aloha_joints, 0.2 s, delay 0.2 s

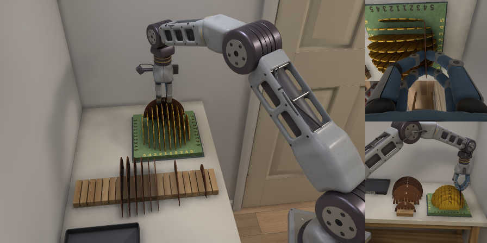R joints 38 49 62 1 69 31, 861 -438 120, 1 2 -100, 34 -94 -1, 0, tips 18 -7 146, 18 6 146, -18 6 146, -18 -7 146. Torso joints 352. Base. Camera 566 536 854, 17 -75 -64, -97 -23 0
[0.671, 0.862, 1.087, 0.019, 1.198, 0.544, 0.00, 0.018, -0.007, 0.146, 0.018, 0.006, 0.146, -0.018, 0.006, 0.146, -0.018, -0.007, 0.146, 0.352, 0.000, 0.000, 0.000]

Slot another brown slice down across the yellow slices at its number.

[0.670, 0.887, 1.115, 0.020, 1.146, 0.543, 0.00, 0.018, 0.004, 0.141, 0.018, -0.007, 0.140, -0.018, -0.008, 0.139, -0.018, 0.009, 0.138, 0.351, 0.000, 0.000, 0.000]
